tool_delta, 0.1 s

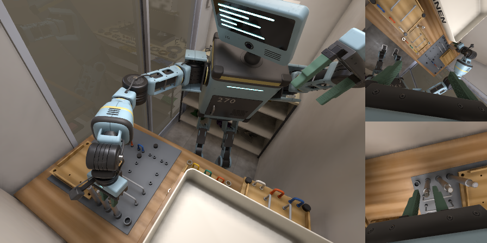R -182 601 220, -8 98 -16, -89 0 46, 31. L 323 198 332, -43 90 -1, -89 -42 -17, 110. Base. Camera 780, 7 70 71, 100 -10 0

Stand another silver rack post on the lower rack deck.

R497500519 L500500500
